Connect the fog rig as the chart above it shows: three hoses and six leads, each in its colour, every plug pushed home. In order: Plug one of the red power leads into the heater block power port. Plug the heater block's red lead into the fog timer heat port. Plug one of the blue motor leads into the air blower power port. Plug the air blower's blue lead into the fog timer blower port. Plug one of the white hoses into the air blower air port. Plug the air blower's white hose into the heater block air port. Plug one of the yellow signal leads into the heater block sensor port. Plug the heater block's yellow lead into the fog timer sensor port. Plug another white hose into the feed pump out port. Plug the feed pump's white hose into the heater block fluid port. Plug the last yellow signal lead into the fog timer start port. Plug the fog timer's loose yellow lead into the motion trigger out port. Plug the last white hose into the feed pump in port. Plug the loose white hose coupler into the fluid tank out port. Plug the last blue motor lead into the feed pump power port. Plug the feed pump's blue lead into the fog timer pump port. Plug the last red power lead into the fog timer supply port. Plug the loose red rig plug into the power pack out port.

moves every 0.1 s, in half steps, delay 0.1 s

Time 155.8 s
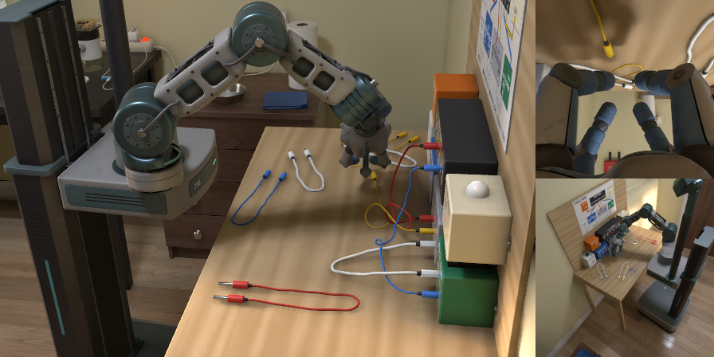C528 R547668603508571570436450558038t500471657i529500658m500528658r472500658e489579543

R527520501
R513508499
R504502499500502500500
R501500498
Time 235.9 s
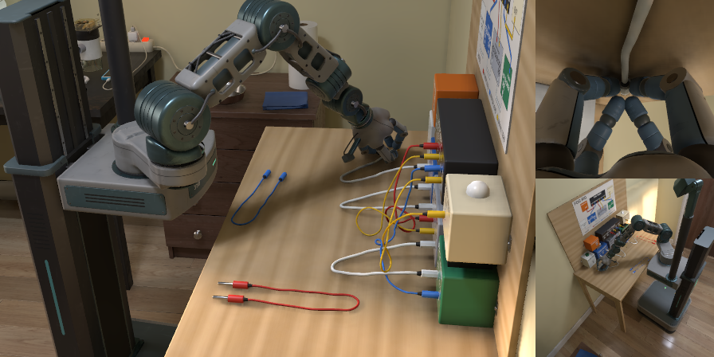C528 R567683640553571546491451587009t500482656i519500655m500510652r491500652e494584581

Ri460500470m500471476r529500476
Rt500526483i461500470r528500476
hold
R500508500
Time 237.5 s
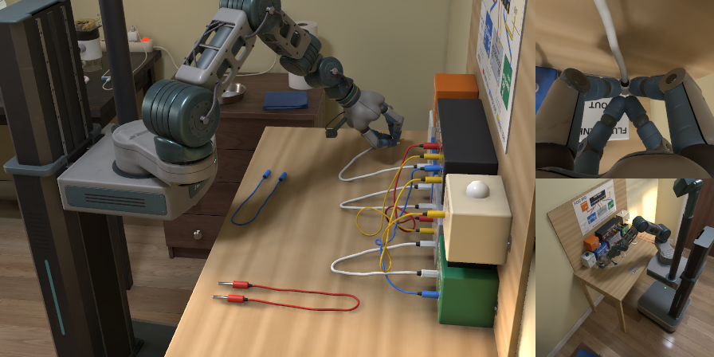C528 R568673636568572513538450578007t500483655i519500656m500509651r491500651e485578591

R528506487498550499500e517538552
R537510485499544498500
R539510486501528498500i460500469
R534508490500512500500
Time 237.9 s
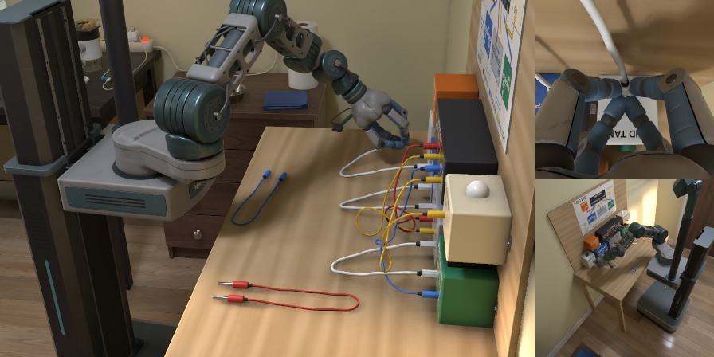C528 R574675632569572489561451562006t500484654i519500656m500509651r492500651e488585602

R522506494t500523486i462500472m500474479r526500479
R513504499t500518490i468500479m500480486r519500486
Rt500513494i476500486m500488492r512500492
Rt500509496i481500490m500492496r507500496
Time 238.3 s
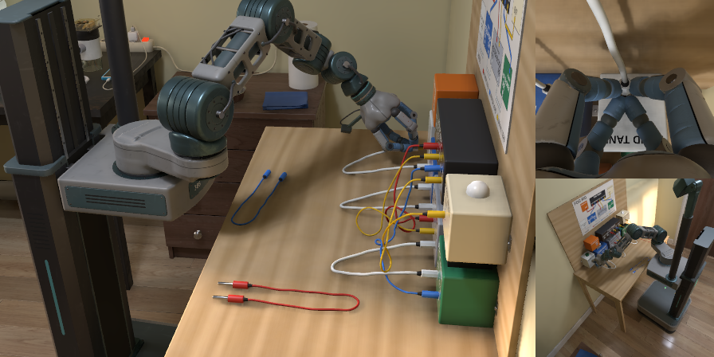C528 R578676631568572487563451560006t500483655i519500656m500509652r491500651e492588604

Rm500492495r508500495
Rt500510495
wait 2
R503498497
R507498496
R516498494
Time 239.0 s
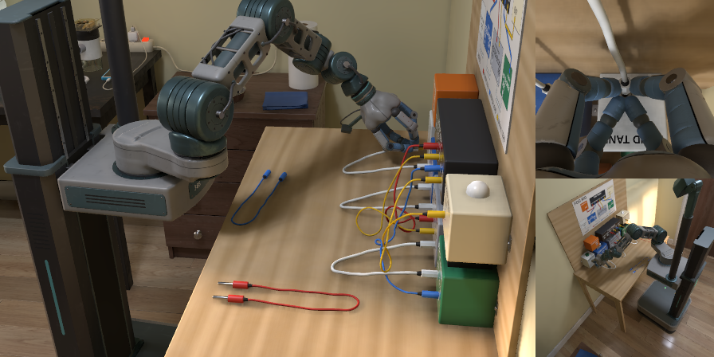C528 R579676631568572487563451560008t500483655i520500656m500510652r490500652e492588604

R522500496
R519500497
R513500499
R513498497t500513493i475500486m500487492r513500492
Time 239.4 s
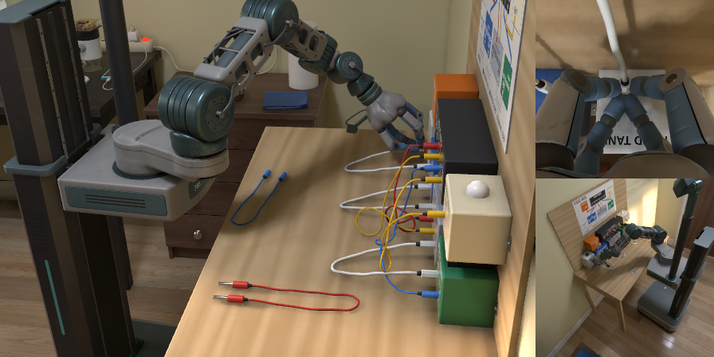C528 R582676630568572487563451560008t500483655i520500656m500510652r490500652e494589603

R516500496t500516490i471500482m500483488r517500488
R517500492501500498500t500519489i467500479m500479485r521500485
R519498491t500521486i464500474m500476481r524500481
R524498488t500524485i461500470m500473478r527500478
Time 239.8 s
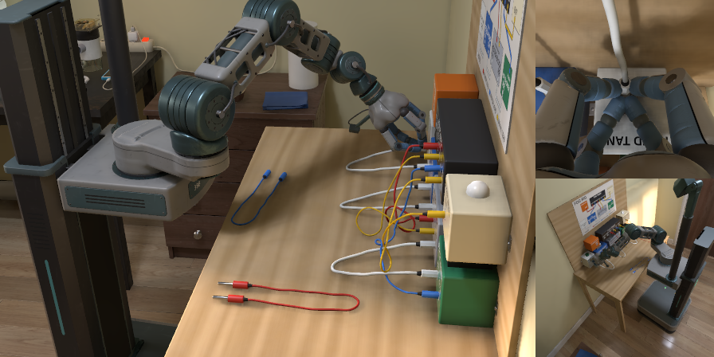C528 R583676630568572488563451561007t500484654i519500656m500509652r491500651e495589603

R526500486t500524484i459500468m500471476r528500476
R524500486
R518498486t500523485r528500477
hold
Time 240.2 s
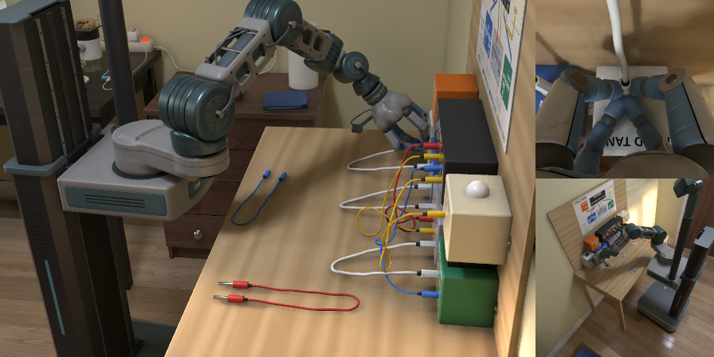C528 R585676630568573488563451561004t500485653i519500656m500508651r492500651e496589603

hold
R508498494t500512494i477500487m500485490r515500490
R497500497t500500499i499500500m500499500r500500499
R492500500t500498500i502500500m500502500r498500500
R489500501t500499500i500500499m500500499r500500499
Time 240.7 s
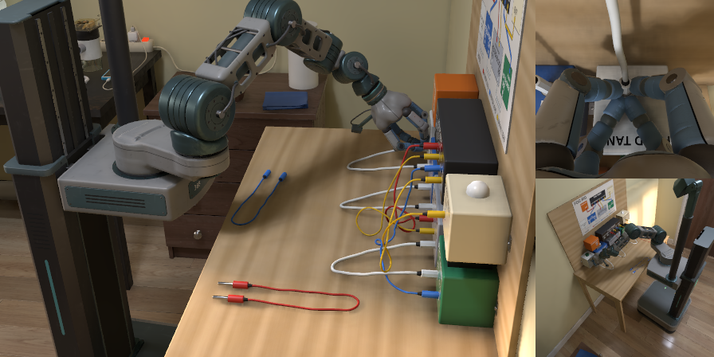C528 R584675630568572488563451560006t500485654i520500657m500509652r491500652e496589603

R489500501t500498500i500500498m500501499r500500499
R485498502i499500499m500499499
R480490505t500491502i505500500m500509502r491500502
R478484506t500490503i506500501m500512504r487500504
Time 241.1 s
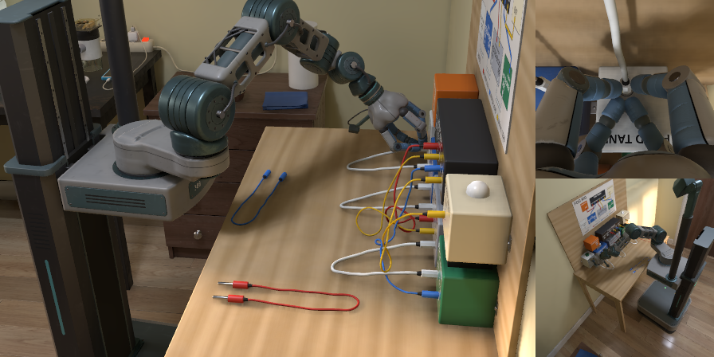C528 R582675630569572488563450560010t500483653i523500656m500512652r488500652e494588603

R478480504t500492503m500513504r487500504
R478480498500498500500t500496502m500509503r491500503
R471466486500488500500m500506502r495500502
R458454472500474500500t500499501r497500502
